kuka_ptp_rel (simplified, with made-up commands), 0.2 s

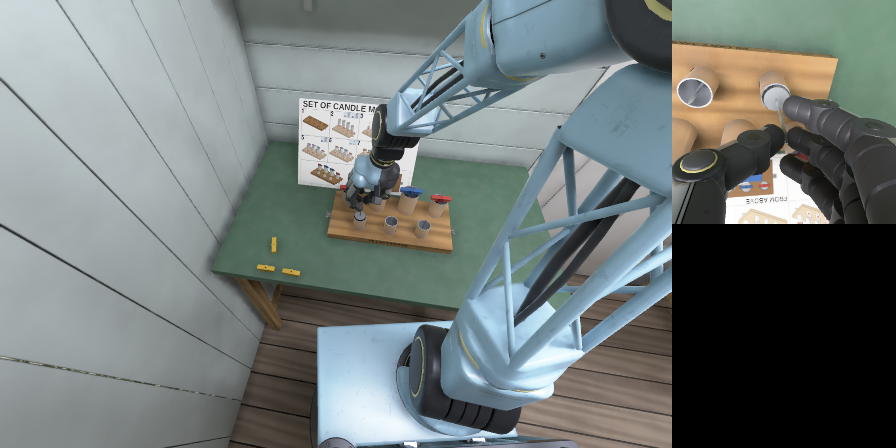R joints 14 6 23 134 8 29 -79, 529 95 142, 17 14 -98, 14 98 16, 0, tips 0 -11 175, 30 8 177, 0 12 178, -30 7 177. Torso joints 451. Base. Camera 12 200 746, 58 -3 -82, -5 -100 0

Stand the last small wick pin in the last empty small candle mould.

PTP_REL {A1 -0.09, A2 0.55, A3 -0.07, A4 0.29, A5 -0.22, A6 -0.82, A7 0.11}
